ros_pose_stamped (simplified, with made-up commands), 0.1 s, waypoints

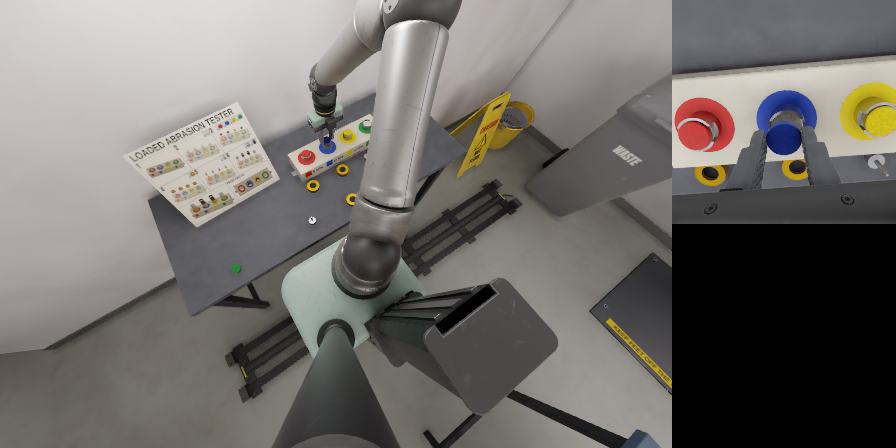R 504 -168 108, 0 0 -100, 1 -100 0, 31. Base. Camera -20 120 755, 31 -20 -93, -53 -85 0
pose: {position: {x: 0.5044, y: -0.1683, z: 0.1085}, orientation: {x: -1.000, y: -0.003, z: 0.001, w: 0.002}}
gripper: {position: 0.0312}
base: {forward: 0.0000, left: 0.0000, turn_left: 0.000}

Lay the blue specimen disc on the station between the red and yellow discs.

pose: {position: {x: 0.5056, y: -0.1708, z: 0.1039}, orientation: {x: -1.000, y: 0.000, z: 0.000, w: 0.000}}
gripper: {position: 0.0281}
